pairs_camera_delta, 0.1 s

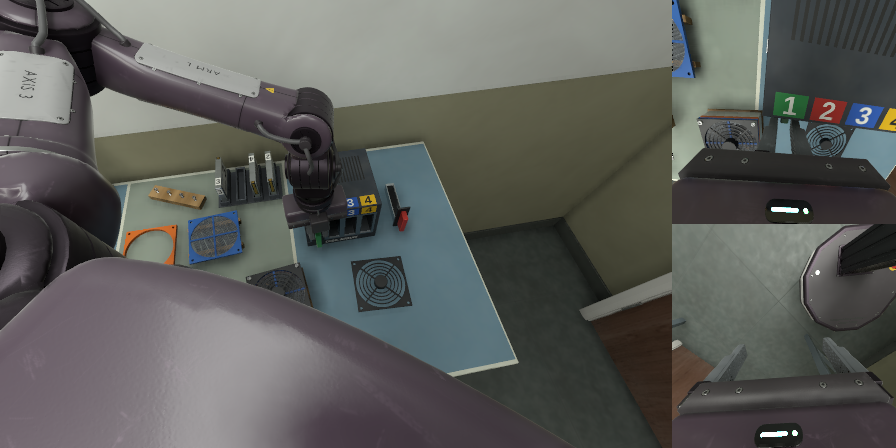R 329 568 518, 0 50 86, -88 -41 24, 110. L -38 16 671, 0 50 87, 97 -20 11, 17. Base. Head 29 60. Camera 1502, 0 -50 -87

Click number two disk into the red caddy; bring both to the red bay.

R: position x=+0 y=+0 z=+0 rotation rx=+0.1 ry=+0.0 rz=+0.0 | L: position x=-5 y=-20 z=-36 rotation rx=-0.1 ry=-7.0 rz=-12.1 grip=+11 | base forward=+0 left=+0 turn_left=+0.0
